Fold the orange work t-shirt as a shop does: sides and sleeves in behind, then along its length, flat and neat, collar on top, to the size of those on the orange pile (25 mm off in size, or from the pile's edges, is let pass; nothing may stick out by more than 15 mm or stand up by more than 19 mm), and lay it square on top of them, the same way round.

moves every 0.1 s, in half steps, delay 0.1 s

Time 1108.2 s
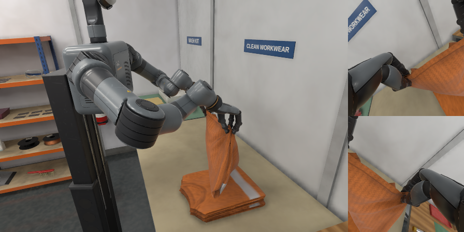C521 R551595448513599504595486528002t515534625i524551625m506554626r487548621e480543359 L536594498513599504405514472001t516466624i524449625m506448625r487452621e471564572

R499498496
hold
L498500501
hold
hold
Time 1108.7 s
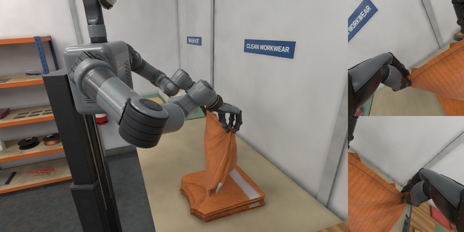C521 R551595448513599504595486528002t515534625i524551625m506554626r487548621e480543358 L536593498513599504405514472001t516466624i524449625m506448625r487452621e471565571

hold
hold
hold
B500500500
hold
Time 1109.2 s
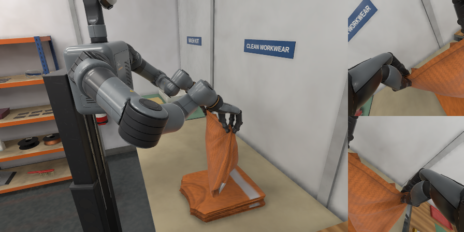C521 R551595448513599504595486528002t515534625i524551625m506554626r487548621e480543358 L537594498513599504405514472001t516466624i524449625m506448625r487452621e471565571

hold
hold
hold
hold
hold
